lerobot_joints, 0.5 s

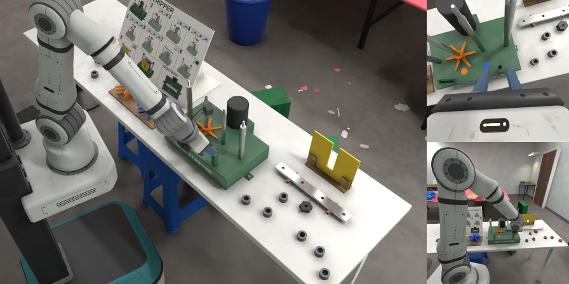R joints 49 8 132 56 33 80, 413 -259 152, 54 5 -84, 8 -100 -1, 37. Torso joints 431. Base. Camera -46 -1087 1252, 33 57 -75, 87 -49 1
{"j1.pos": 49.4, "j2.pos": 7.5, "j3.pos": 132.3, "j4.pos": 55.7, "j5.pos": 32.6, "j6.pos": 79.9, "grip.pos": 33, "t1.pos": 430.8, "forward.pos": 0.0, "left.pos": 0.0, "turn_left.pos": 0.0}

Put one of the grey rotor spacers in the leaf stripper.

{"j1.pos": 56.2, "j2.pos": 28.3, "j3.pos": 110.8, "j4.pos": 50.4, "j5.pos": 42.6, "j6.pos": 68.0, "grip.pos": 42, "t1.pos": 430.7, "forward.pos": 0.1, "left.pos": 0.0, "turn_left.pos": 0.0}
